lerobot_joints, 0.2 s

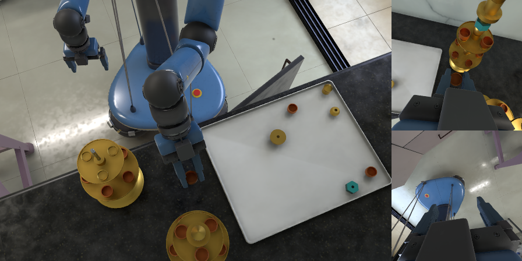R joints 1 -30 140 0 -110 -1, 240 -220 -1, 0 0 -100, 0 -100 0, 94. L joints -20 39 94 -24 -99 28, 698 82 240, 61 20 -77, 32 -95 0, 29. Torso joints 639. Base. Camera 910 74 1062, -37 3 -93, 8 100 0
{"right_j1.pos": 1.5, "right_j2.pos": -30.4, "right_j3.pos": 139.9, "right_j4.pos": 0.0, "right_j5.pos": -109.5, "right_j6.pos": -1.5, "right_grip.pos": 100, "left_j1.pos": -20.3, "left_j2.pos": 38.6, "left_j3.pos": 94.1, "left_j4.pos": -23.9, "left_j5.pos": -98.7, "left_j6.pos": 27.8, "left_grip.pos": 31, "t1.pos": 639.2, "forward.pos": 0.0, "left.pos": 0.0, "turn_left.pos": 0.0}

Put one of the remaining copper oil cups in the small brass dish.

{"right_j1.pos": 1.5, "right_j2.pos": -30.4, "right_j3.pos": 139.9, "right_j4.pos": 0.0, "right_j5.pos": -109.5, "right_j6.pos": -1.5, "right_grip.pos": 100, "left_j1.pos": -25.5, "left_j2.pos": 42.4, "left_j3.pos": 90.8, "left_j4.pos": -26.8, "left_j5.pos": -100.8, "left_j6.pos": 31.0, "left_grip.pos": 25, "t1.pos": 639.2, "forward.pos": 0.0, "left.pos": 0.1, "turn_left.pos": 0.0}
